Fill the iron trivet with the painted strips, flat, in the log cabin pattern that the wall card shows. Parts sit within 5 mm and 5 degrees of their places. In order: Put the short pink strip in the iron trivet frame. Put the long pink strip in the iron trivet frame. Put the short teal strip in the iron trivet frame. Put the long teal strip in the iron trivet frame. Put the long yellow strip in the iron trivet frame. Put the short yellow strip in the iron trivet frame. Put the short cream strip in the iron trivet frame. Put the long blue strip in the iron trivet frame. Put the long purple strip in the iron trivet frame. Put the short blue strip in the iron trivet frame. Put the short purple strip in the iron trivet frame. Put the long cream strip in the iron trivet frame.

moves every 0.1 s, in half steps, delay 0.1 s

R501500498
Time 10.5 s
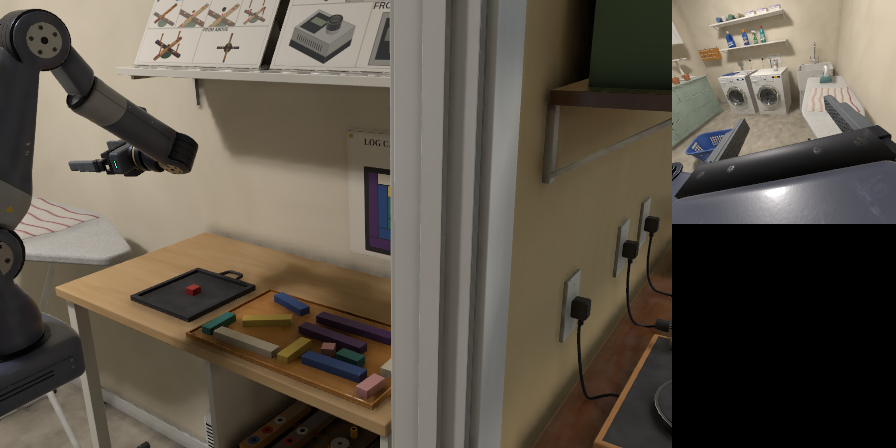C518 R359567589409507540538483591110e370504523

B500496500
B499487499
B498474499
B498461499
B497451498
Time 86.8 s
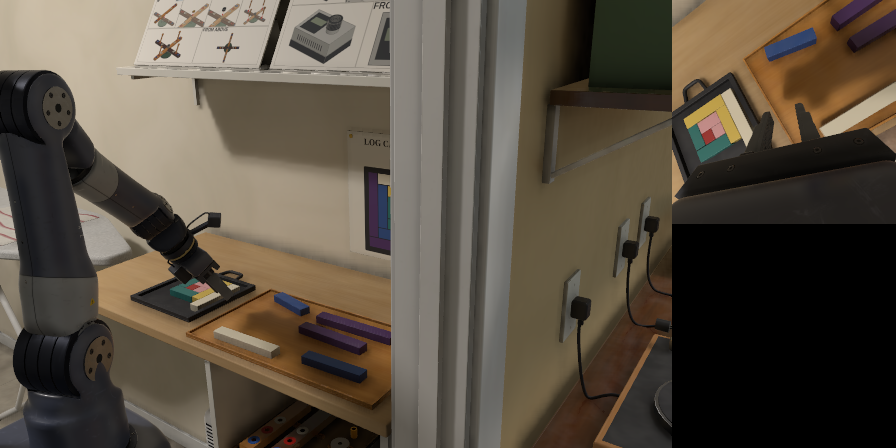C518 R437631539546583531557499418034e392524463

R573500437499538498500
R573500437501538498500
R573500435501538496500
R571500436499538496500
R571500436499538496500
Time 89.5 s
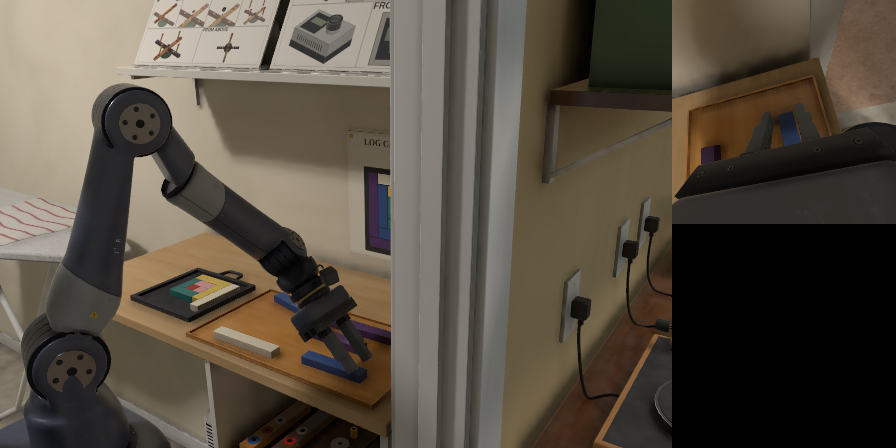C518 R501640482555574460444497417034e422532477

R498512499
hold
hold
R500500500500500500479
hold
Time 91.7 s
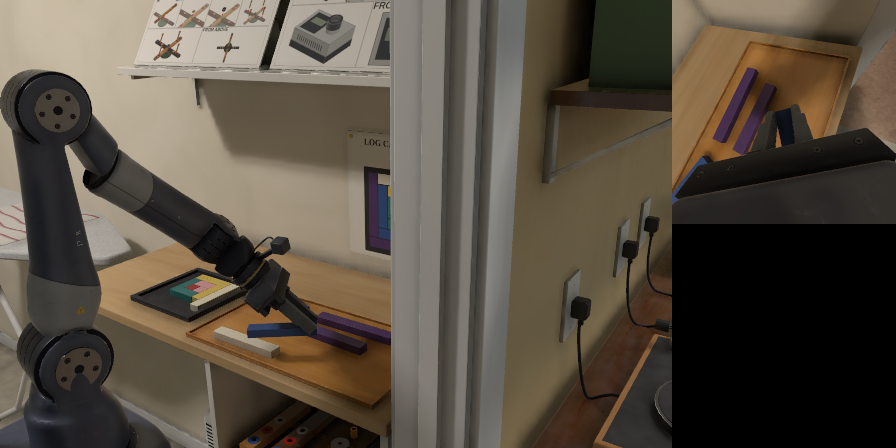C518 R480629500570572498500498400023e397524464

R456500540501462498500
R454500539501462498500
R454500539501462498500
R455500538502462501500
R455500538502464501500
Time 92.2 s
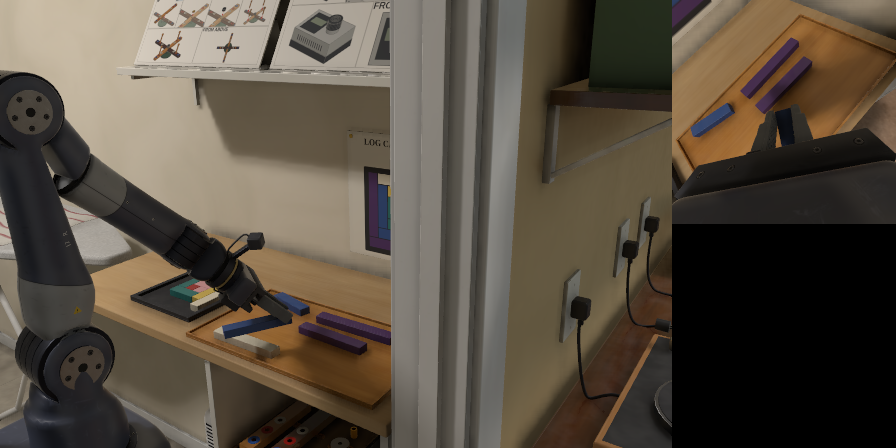C518 R468629511567570523535497406023e390524458

R454500539501462498500
R454500539500462500500
R455500538502464501500
R455500538502464501500
R455500538500462500500
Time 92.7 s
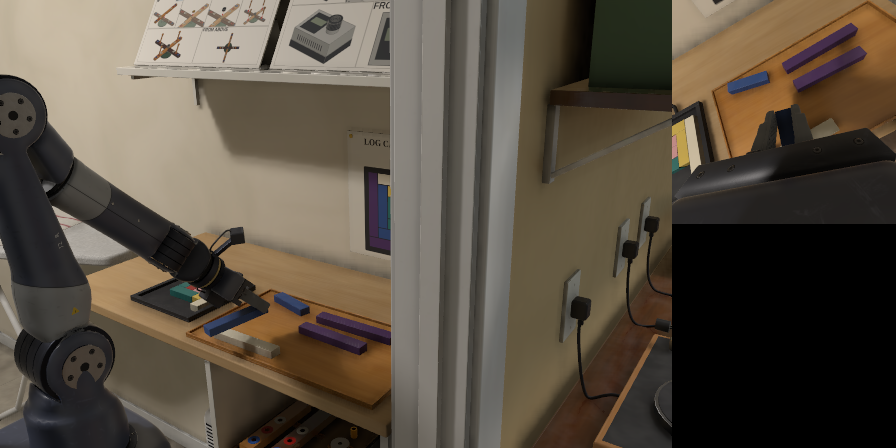C518 R455629522555570546565498424023e386524454

R455500538500462500500
R453500537500462500500
R453500537499462502500
R455500538499464502500
R455500538499462502500
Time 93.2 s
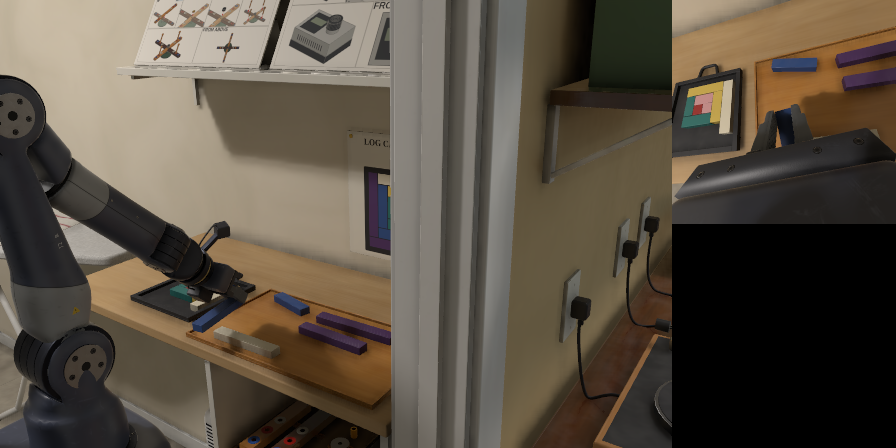C518 R442629533536570562588498452023e386524453

R455500538500462500500
R453500537500462500500
R453498537499462502500
R455498536498464501500
R455500536498464499500
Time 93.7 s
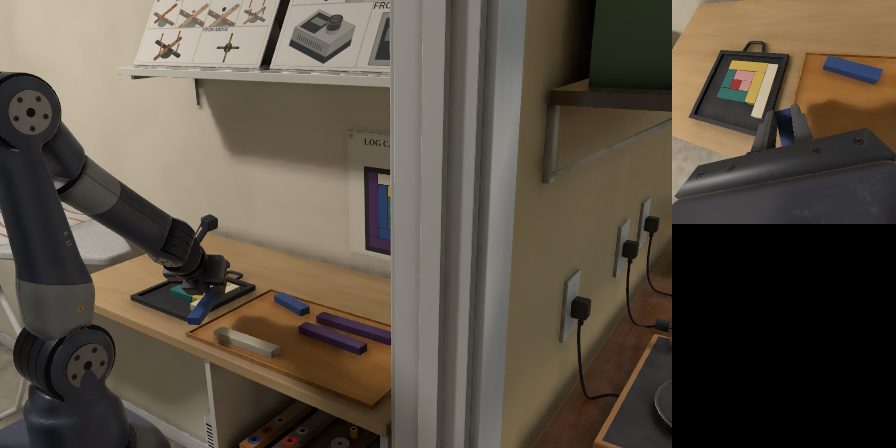C518 R429629543511570570599499486023e390524458

R455500538500462500500
R453500537499462502500
R453500535498464501500
R453500535498462499500
R456498534498462499500
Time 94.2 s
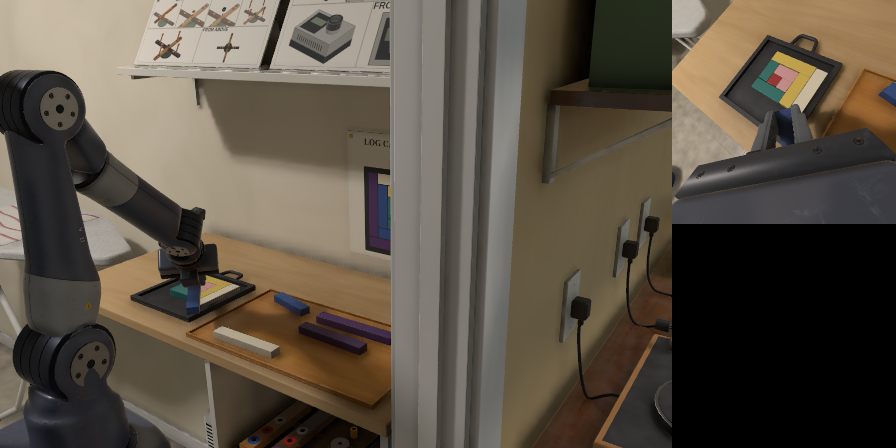C518 R416630554486572568598499521023e395524466

R456498534500464500500
R453500535500464500500
R453500535498462499500
R456500534498462499500
R456504534498464499500
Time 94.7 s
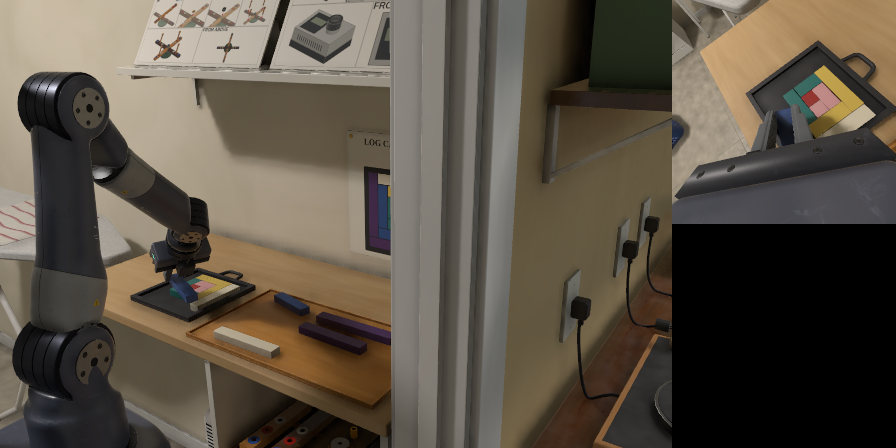C518 R403630564464573558584499554023e400526477

R456506534498464499500
R461512531498468499500
R467518524500474500500
R480522513500484500500
R492524506500492500500
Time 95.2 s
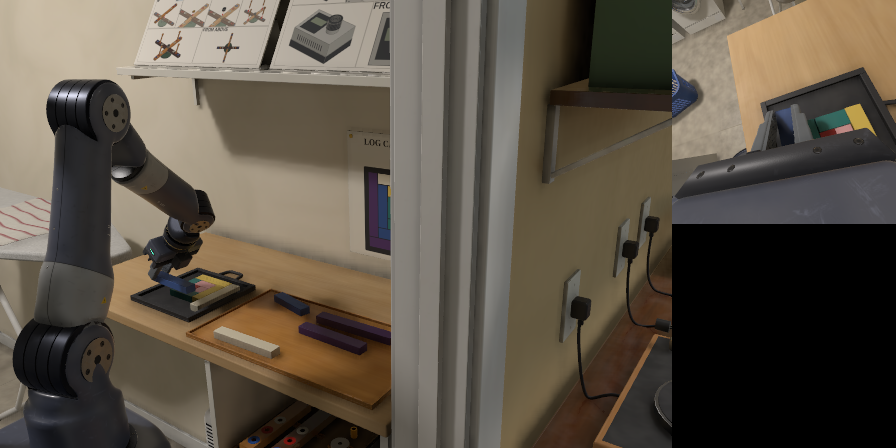C518 R392633573448574542563500578023e402530490

R499514502
hold
hold
hold
hold
hold
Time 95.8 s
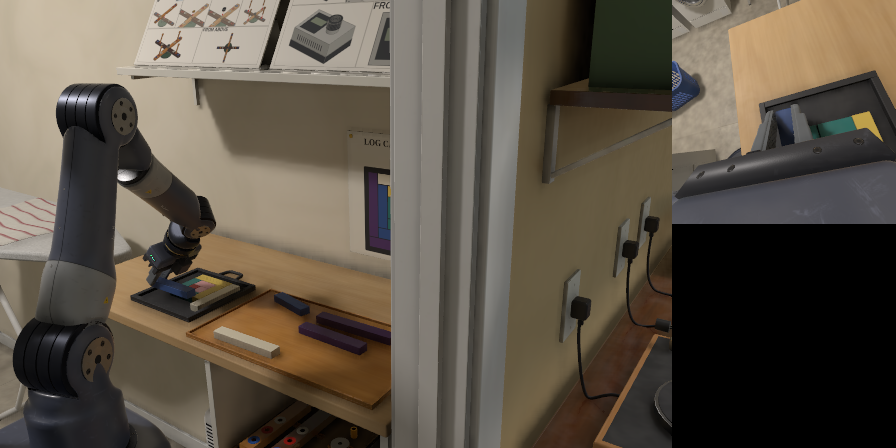C518 R391636574447574540560500580023e403532494

R501506498
R501514498
R501520498
R501522498
R504514499
R508506500
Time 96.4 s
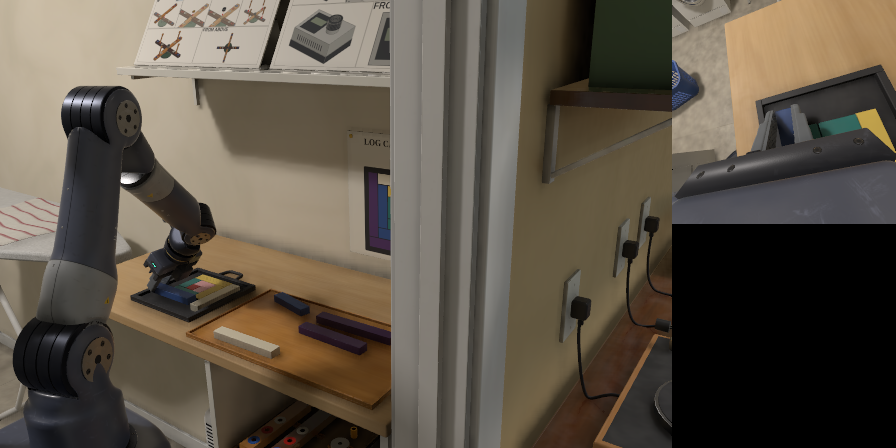C518 R391640574447574540560500580023e404533497

R506504500
R502506499
R501504498
hold
hold
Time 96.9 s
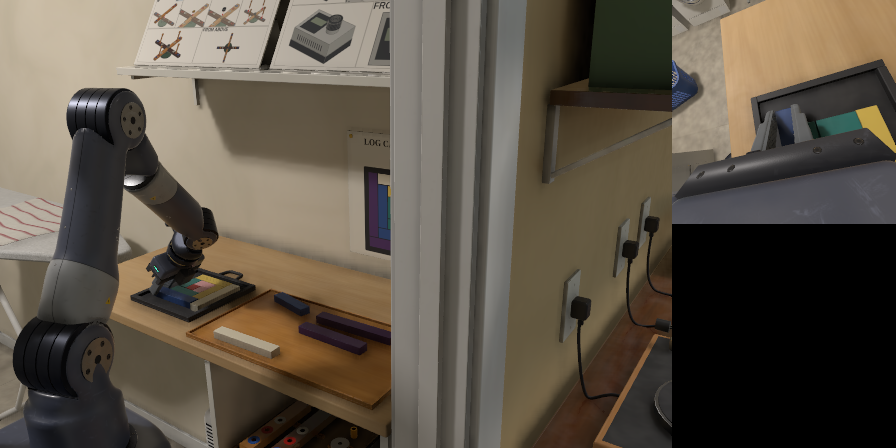C518 R392642574447574540560500580023e405534498

hold
hold
R501500498502500501510
R501500498502500501506
hold
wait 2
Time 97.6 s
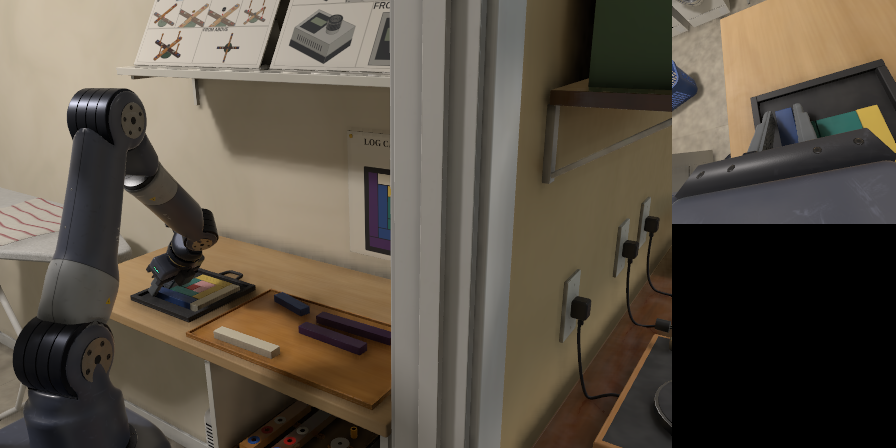C518 R392642574446574541560499580029e405534498

hold
R503476497
R507454496500504500500
R522450487499516502500
R539456479501528502505
R550468476501536502500
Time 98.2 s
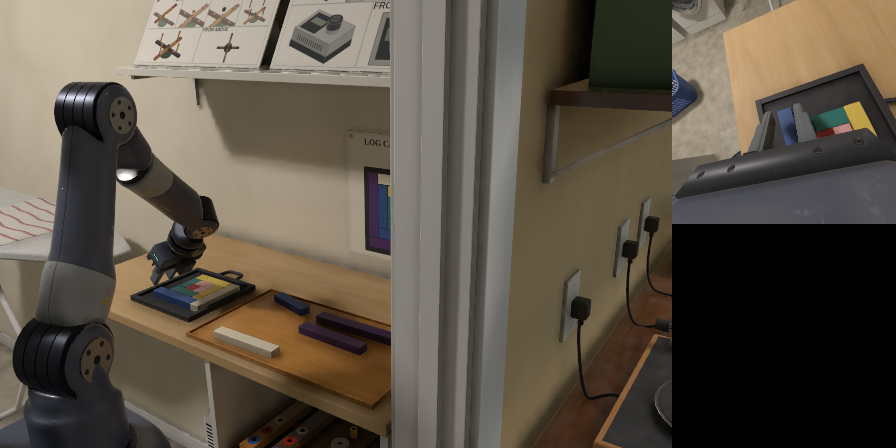C518 R395634572449573545567500575030e404531492

R552482477502538501500
R552492477502536501500
R552496477504536501500
R552498477502538501500
R552498477502538501500
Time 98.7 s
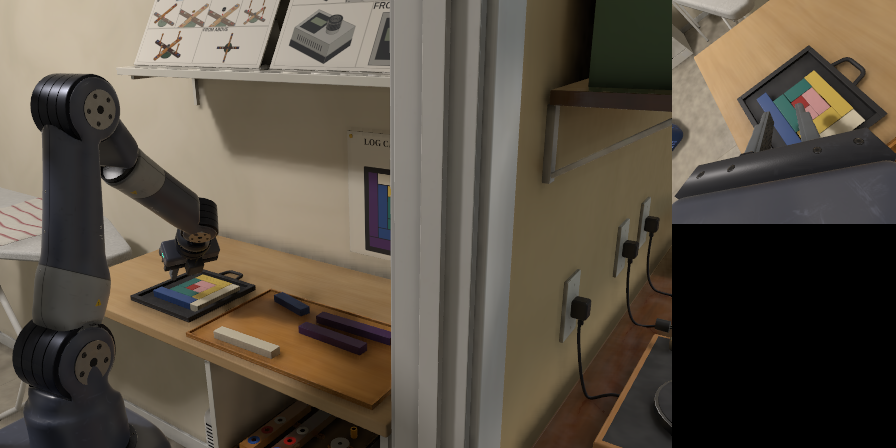C518 R410630566468572562588499547034e402527479

R552500477502536501500
R554500475502536501500
R554498475502538501500
R552500477500538500500
R552500477501538498500
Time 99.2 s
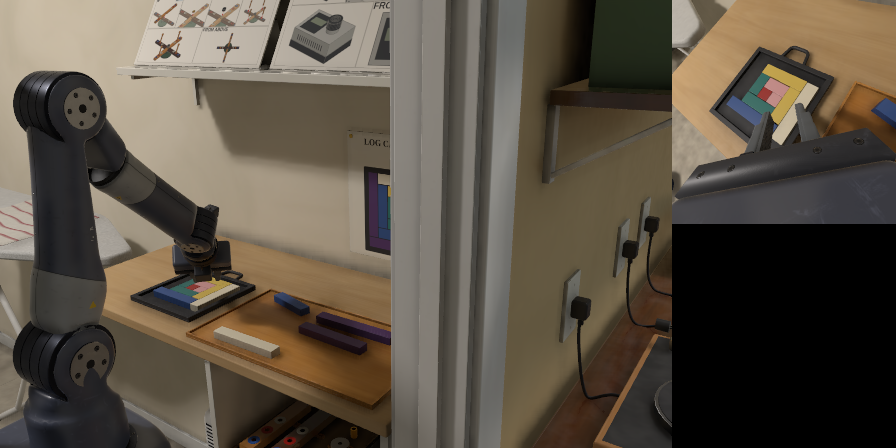C518 R424630559491571570599500513034e399525472

R552500477501536498500
R552498475500536500500
R552498475500538500500
R552500475500538500500
R552500475500538500500
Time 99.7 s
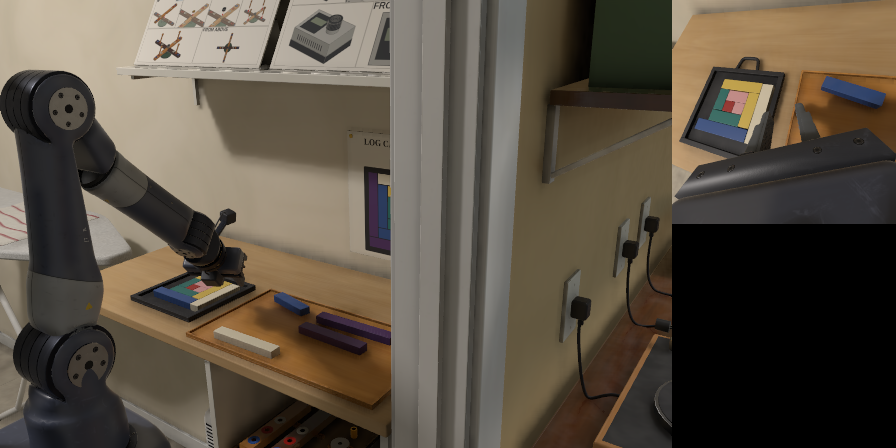C518 R439630553517570569597499477034e397525467

R552500475501536498500
R552498475501536498500
R552500475500538500500
R552498477500538500500
R554498475500538500500
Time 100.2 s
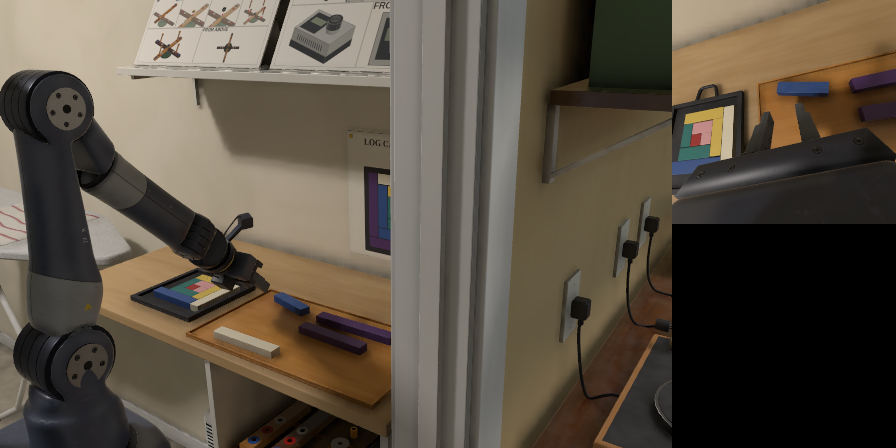C518 R453630545540570559583499444034e397525467

R552500475500536500500
R550500474500536500500
R552498475500538500500
R553498473498538499500
R550500474498536499500
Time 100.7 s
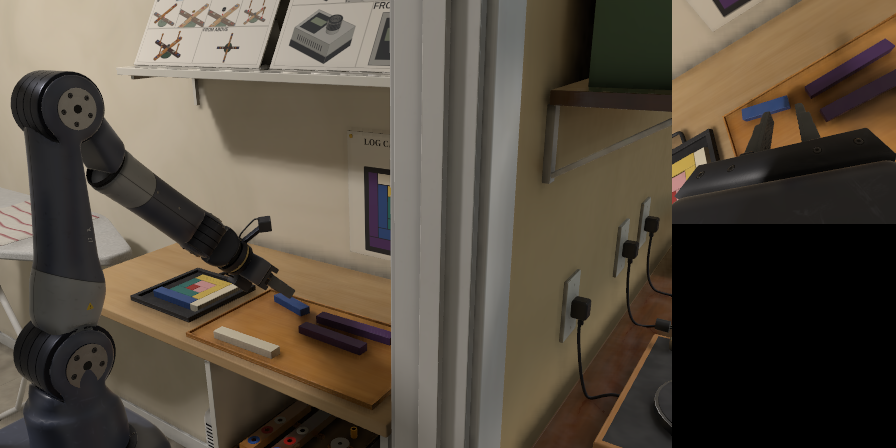C518 R468630538558570541558499419034e399525470

R553500473501538498500
R553498473501538498500
R551500472500538500500
R550500474500536500500
R553498473500536500500
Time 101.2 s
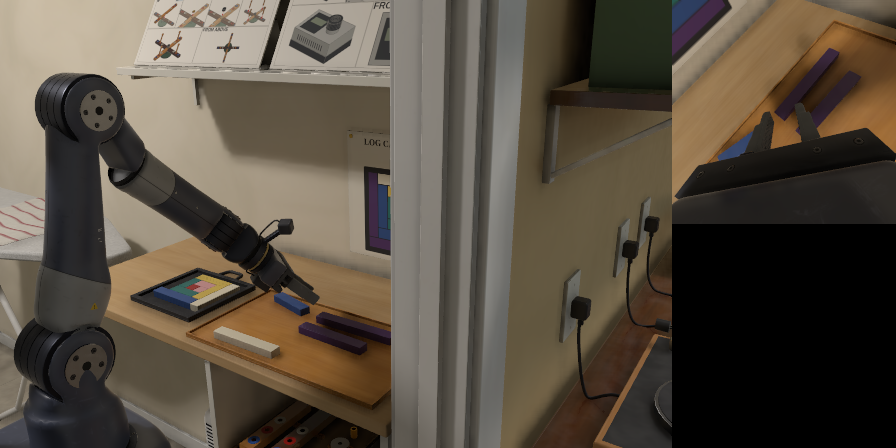C518 R482630531569570518526498404034e405527476

R551498472500538500500
R551500472500538500500
R551500472500538500500
R551500472500538500500
R549498472500536500500
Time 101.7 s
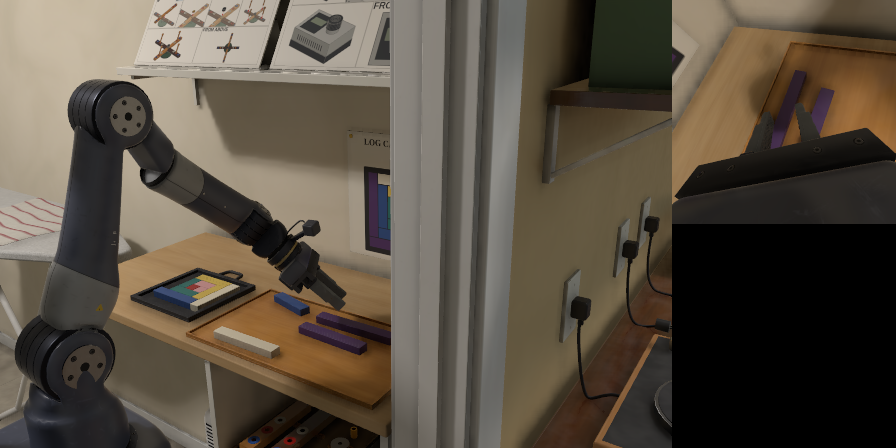C518 R496630524571570492491498400034e412530483

R551500472498536499500
R551502470498538499500
R549504472500538500500
R549508472502536501500
R544514475502532501500
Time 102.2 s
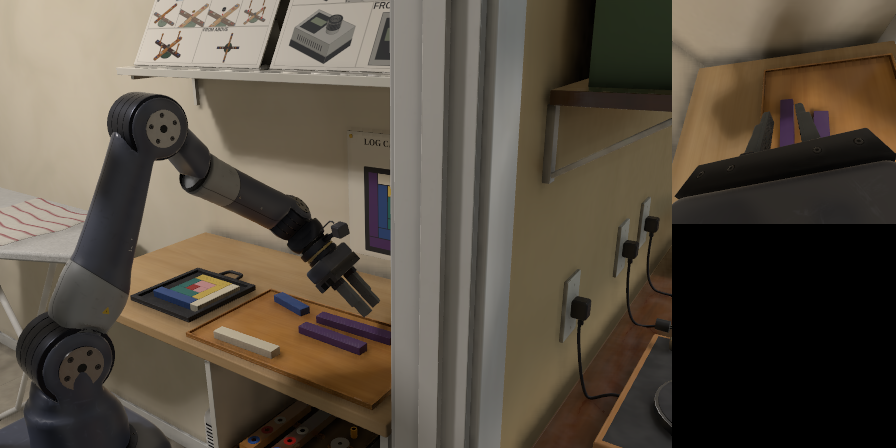C518 R509631517563570468457497410034e423536490

R535520478500528500500
R520524487500518500500
R510524494
R503514497500502500500
hold
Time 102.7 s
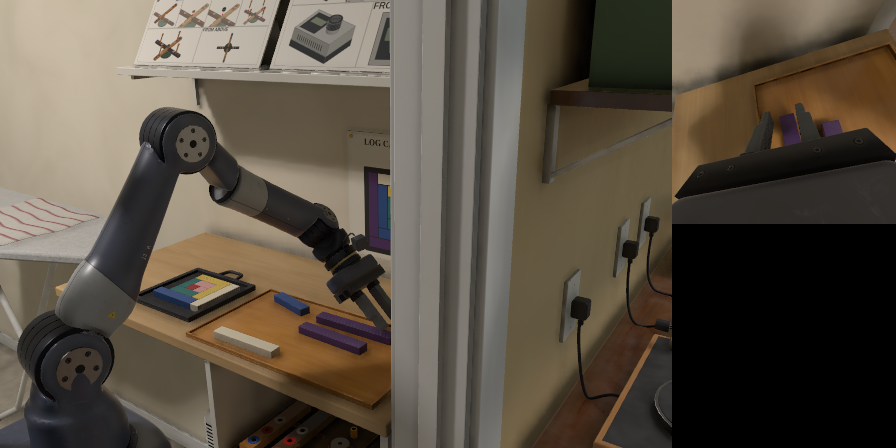C518 R516637513556571457442497419034e433542495

hold
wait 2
R498512499
R496524499
R498524499
R498518499
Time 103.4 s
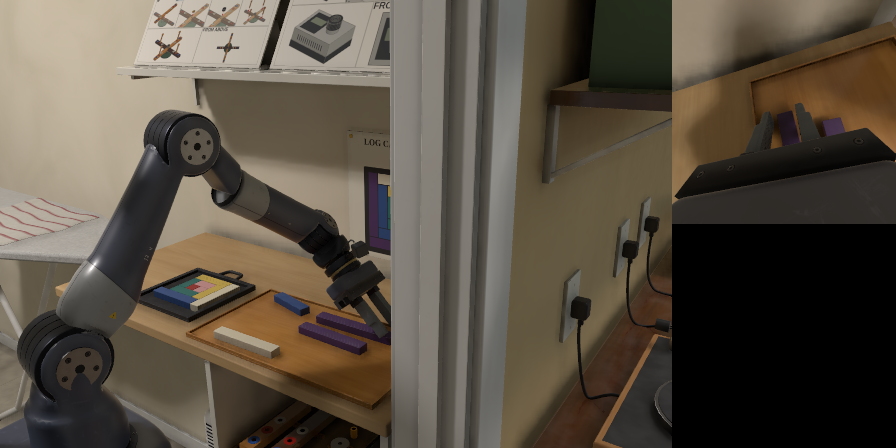C518 R516641513556571457441497419034e434544496

hold
hold
hold
R501500498500500500479
hold
hold
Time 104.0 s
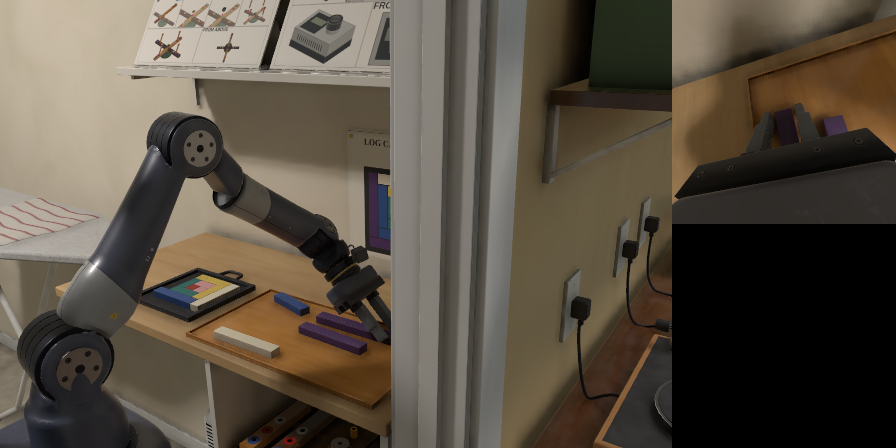C518 R516642513556571457441497419029e435545497

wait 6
R499498498
hold
hold
hold
R498476499
R494454500500496500500
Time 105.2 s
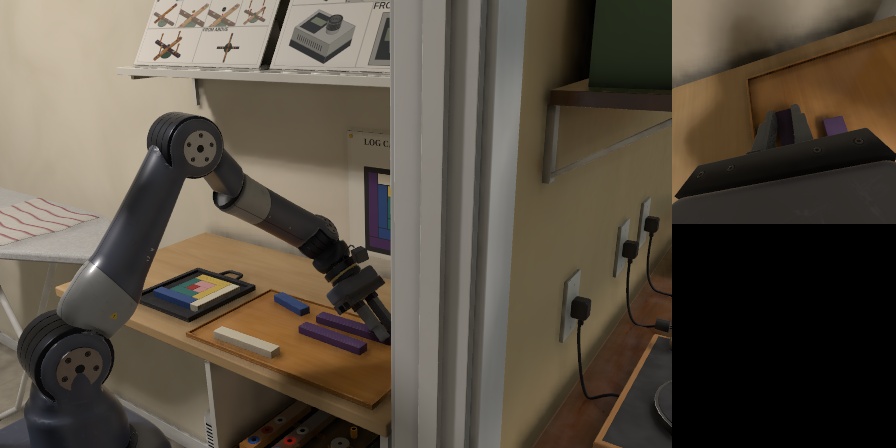C518 R516642513556571457441497419023e435545497

R477446508500486500500
R460448516500474500500
R451462522501466498500
R448480525501464498500
R445492527500462500500
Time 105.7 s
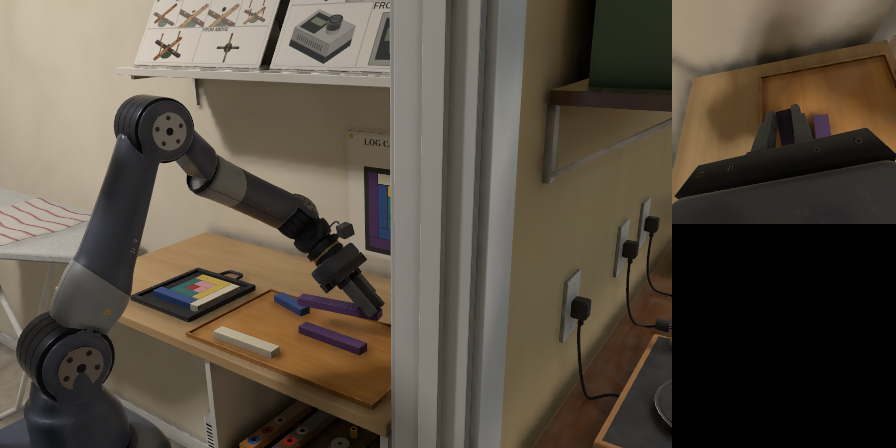C518 R509630516563570468457498410023e424536490

R443496526500462500500
R444496524500462500500
R446498525500462500500
R446500525500464500500
R446500525500464500500
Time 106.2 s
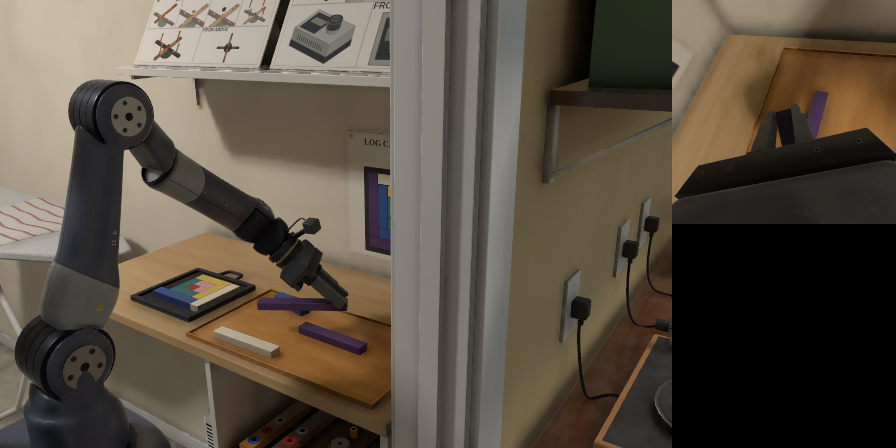C518 R494629524571570492492498400023e412530482

R446498525502464501500
R446498525502462501500
R446500525499462502500
R446500525499464502500
R444500524500464500500
